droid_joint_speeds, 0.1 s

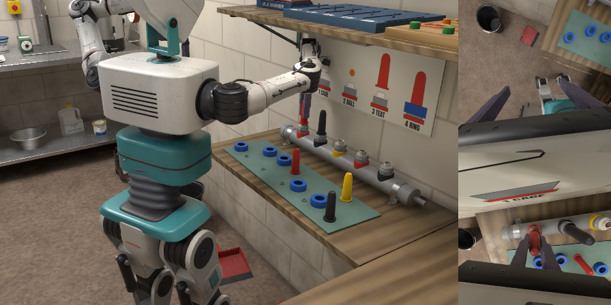R joints 92 19 -82 45 85 -98 70, 626 -214 147, 0 0 -100, -70 -71 0, 25. L joints 145 47 -109 115 -48 97 -116, 328 196 325, 0 0 -100, 0 -100 0, 128. Torso joints 392. Base. Camera -879 -827 718, 76 49 -42, 54 -84 -1

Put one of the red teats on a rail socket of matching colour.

[-0.04, 0.01, 0.02, 0.03, -0.03, 0.02, -0.65, 0.72, 0.00, 0.00, 0.00, 0.00, 0.00, 0.00, 0.00, 0.00, 0.000, 0.000, 0.000, 0.00]
